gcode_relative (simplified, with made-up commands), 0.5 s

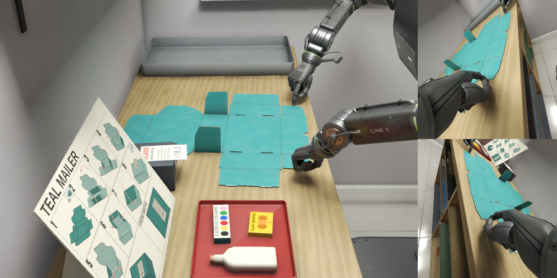R 365 -213 8, 1 0 -100, 72 70 1, 0, tips 28 66 80, 21 87 103, 4 34 54, -8 32 49, -19 31 46. L 396 271 8, 1 0 -100, -63 78 0, 0, tips 28 -65 80, 24 -88 102, 4 -34 54, -8 -31 50, -19 -31 45. Camera 569 1424 719, 5 -88 -46, -100 -5 -3

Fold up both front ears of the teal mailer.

T1 G91 G1 X0.1 Y4.2 Z22.2
T1 M100 (index) 3.3 3.1 -1.9
T2 G91 G1 X0.2 Y-0.3 Z-0.1
T2 M100 (index) 1.1 -3.1 -1.7
